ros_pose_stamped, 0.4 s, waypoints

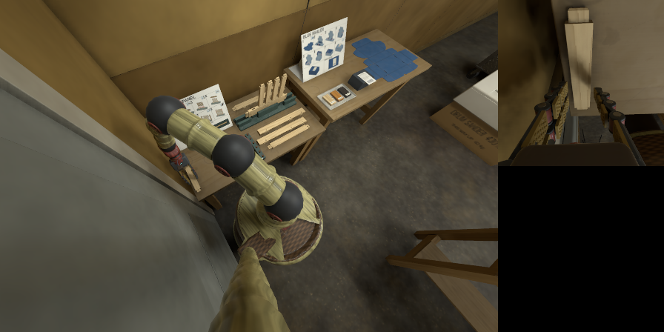R 509 218 49, -42 5 -91, -13 -99 0, 43. Base. Camera 25 158 1040, 30 -25 -92, -63 -77 1
pose: {position: {x: 0.5092, y: 0.2185, z: 0.0494}, orientation: {x: -0.974, y: 0.064, z: 0.216, w: 0.013}}
gripper: {position: 0.0433}
base: {forward: 0.0000, left: 0.0000, turn_left: 0.000}

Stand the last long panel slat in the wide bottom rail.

pose: {position: {x: 0.5067, y: 0.2180, z: 0.0272}, orientation: {x: -0.974, y: 0.064, z: 0.215, w: 0.014}}
